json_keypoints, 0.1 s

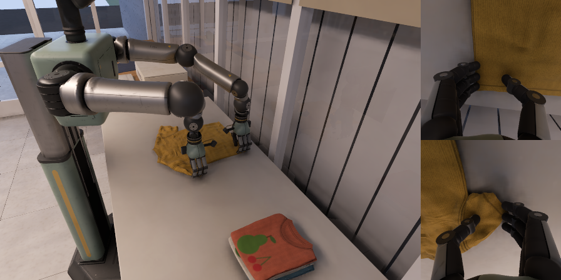R 441 -77 21, 1 -2 -100, 34 -94 3, 40, tips 0 -29 144, 23 28 146, 0 28 146, -23 28 147. L 660 85 19, 1 -2 -100, -37 93 -2, 39, tips 0 29 145, 23 -28 146, 0 -28 146, -23 -28 146. Base. Camera 422 -955 754, 8 83 -55, 100 -9 1
{"right": {"points": [439.0, -74.2, 140.7, 430.5, -48.9, 20.0, 451.0, -104.7, 21.5], "thumb": [0.0, -29.1, 144.5], "index": [23.0, 27.7, 146.3], "middle": [0.0, 28.1, 146.3], "ring": [-23.0, 27.9, 146.5]}, "left": {"points": [659.4, 86.9, 139.1, 649.0, 112.3, 18.6, 671.1, 57.1, 19.7], "thumb": [0.0, 29.3, 144.5], "index": [23.0, -27.8, 146.3], "middle": [0.0, -27.8, 146.3], "ring": [-23.0, -28.3, 146.2]}, "base": [0.0, 0.0, 0.000]}

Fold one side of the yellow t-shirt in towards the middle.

{"right": {"points": [438.8, -74.0, 139.3, 430.0, -48.3, 18.5, 451.0, -105.8, 20.2], "thumb": [0.0, -30.8, 144.7], "index": [23.0, 27.8, 146.3], "middle": [0.0, 28.2, 146.3], "ring": [-23.0, 28.0, 146.5]}, "left": {"points": [659.3, 88.1, 137.1, 649.6, 111.7, 16.5, 670.6, 59.0, 17.8], "thumb": [0.0, 27.3, 144.5], "index": [23.0, -25.8, 146.3], "middle": [0.0, -25.8, 146.3], "ring": [-23.0, -26.3, 146.2]}}
